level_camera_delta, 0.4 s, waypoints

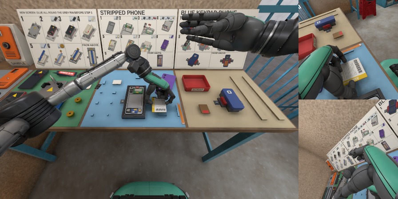R 99 83 299, -100 1 0, 1 10 100, 96, tips 15 -12 123, 21 106 124, 4 106 125, -13 107 122, -28 104 102. L 40 366 280, -1 92 -39, -100 0 2, 32, tips 15 -14 111, 15 -79 111, 6 -44 69, -10 -41 61, -21 -40 55. Base. Head 0 38. Camera 1220, 0 76 64, 100 0 0

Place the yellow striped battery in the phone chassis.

R500500500 L421483525500501500485t500492498i501508498m500499497r499499498l500499497 B500500500
